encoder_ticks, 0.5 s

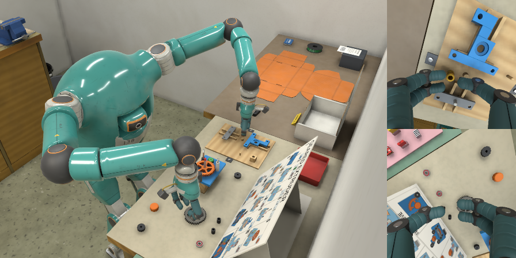R joints 117 65 -80 87 104 -92 -113, 558 -208 979, 0 0 -100, -95 32 0, 19, tips 0 -19 130, 12 17 130, -12 18 130. L joints 114 89 -95 116 -81 74 -16, 452 307 882, 1 -1 -100, 42 -91 1, 18, tips 0 18 129, 12 -17 131, -12 -17 131. Torso joints 409. Base. Camera 937 -683 1783, -46 62 -64, 80 61 1
3385,2789,1137,3043,3227,1000,760,19,0,-19,130,12,17,130,-12,18,130,3340,3066,967,3369,1124,2886,1861,18,0,18,129,12,-17,131,-12,-17,131,409,0,0,2048

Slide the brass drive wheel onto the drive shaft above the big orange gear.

3385,2789,1137,3043,3227,1000,760,19,0,-19,130,12,17,130,-12,17,130,3325,3061,962,3375,1109,2870,1870,18,0,18,129,12,-16,131,-12,-17,131,409,0,0,2048
